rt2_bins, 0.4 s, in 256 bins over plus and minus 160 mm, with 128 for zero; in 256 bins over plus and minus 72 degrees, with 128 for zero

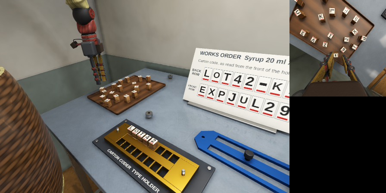R 566 11 92, -1 -1 -100, -98 -22 2, 30. Base. Camera -24 -451 370, 81 33 -49, 32 -94 -9

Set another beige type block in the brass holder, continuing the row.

0 132 133 117 128 127 128 197 128 128 128
